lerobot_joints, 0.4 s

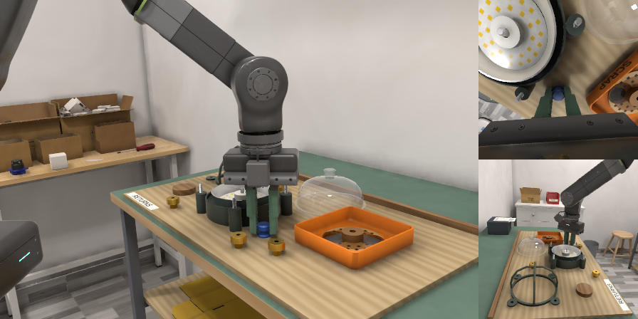R joints -12 48 83 0 50 -72, 590 43 27, 0 0 -100, 99 -11 0, 20. Torso joints 413. Camera 616 -608 298, -9 97 -24, 100 8 -5
{"j1.pos": -11.7, "j2.pos": 47.5, "j3.pos": 82.6, "j4.pos": -0.3, "j5.pos": 49.9, "j6.pos": -71.7, "grip.pos": 18, "t1.pos": 413.4}

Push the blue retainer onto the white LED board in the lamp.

{"j1.pos": -12.6, "j2.pos": 44.3, "j3.pos": 82.1, "j4.pos": -0.3, "j5.pos": 53.6, "j6.pos": -70.9, "grip.pos": 0, "t1.pos": 413.5}
